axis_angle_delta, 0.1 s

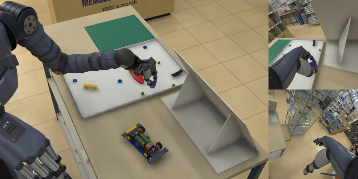R 472 -189 468, 0 0 -100, 100 0 0, 96, tips 15 -12 123, 21 106 124, 4 106 125, -13 107 122, -28 104 102. L 447 503 93, 32 -1 -95, -4 -100 0, 10, tips 15 -29 124, 15 -63 125, 7 -45 63, -10 -43 56, -22 -42 51. Base. Camera 789 -418 1010, -30 65 -70, 91 42 0

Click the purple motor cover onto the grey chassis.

right position: 0.0 0.0 0.0; thumb: 0.0 0.0 0.0
left position: 2.0 -5.2 0.1; rotation: -0.08 -0.04 -1.00 5.5; gripper: 0.0; thumb: 0.1 -1.1 -0.3; index: 0.2 1.2 -0.4; middle: 0.0 0.0 0.0; ring: 0.0 0.0 0.0; little: 0.0 0.0 0.0
base: 0.0 0.0 0.0
